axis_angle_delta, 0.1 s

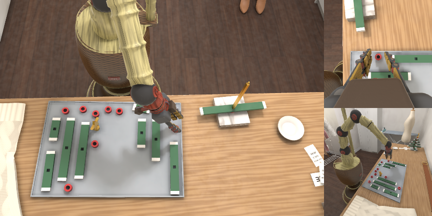R 544 283 77, 0 44 -90, 100 1 0, 43. Base. Camera 954 174 1080, -43 5 -90, 3 100 4

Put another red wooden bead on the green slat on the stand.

position: -0.1 -0.1 -0.6; rotation: -0.18 0.98 -0.04 0.1
base: 0.0 0.0 0.0
